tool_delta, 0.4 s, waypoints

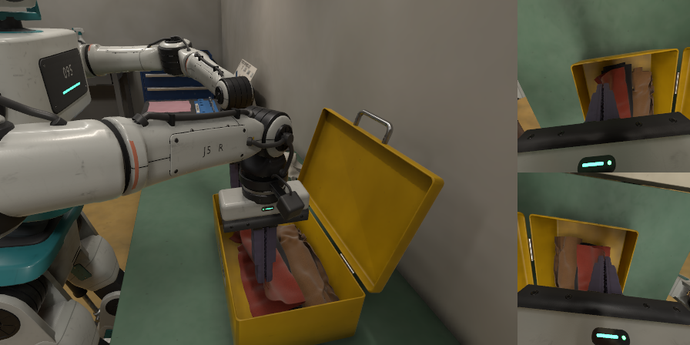R 19 393 379, 4 100 1, -97 4 -23, 3. L -35 396 607, 4 100 1, 97 -4 23, 3. Base. Camera 511, 1 46 89, 100 -3 0

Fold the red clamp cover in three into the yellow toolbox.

R500504487500500500501 L500497491500500500497 B500500500
